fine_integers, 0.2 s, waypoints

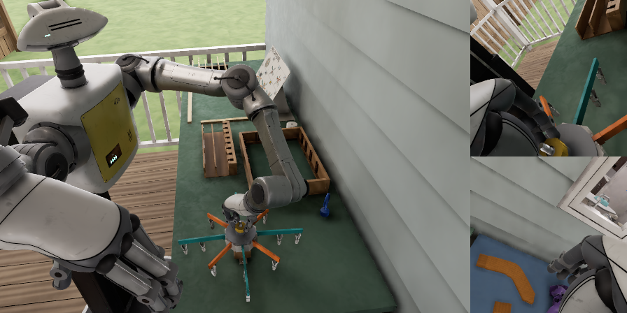R 444 -532 546, 0 0 -100, 100 0 0, 104, tips 9 -10 133, 25 112 135, 7 113 135, -11 113 131. L 493 -73 124, -1 -2 -100, 86 -51 0, 23, tips 15 -31 134, 25 -69 135, 6 -71 135, -11 -46 60. Base. Camera 614 -701 852, -16 79 -59, 98 17 -4
44364,-53203,54632,-22199,-22192,20,10370,876,-997,13307,2490,11225,13492,653,11268,13534,-1139,11308,13135,49345,-7252,12441,27229,15496,-242,2313,1533,-3076,13385,2526,-6939,13500,644,-7080,13511,-1092,-4629,6029,0,0,0

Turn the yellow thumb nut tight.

44350,-53212,54630,-22192,-22188,-17,10370,877,-993,13308,2491,11221,13493,655,11266,13535,-1140,11305,13136,49275,-7215,12471,30115,8989,4,804,1636,-4692,12975,2477,-6244,13282,605,-6302,13239,-1089,-4551,6082,0,8,0
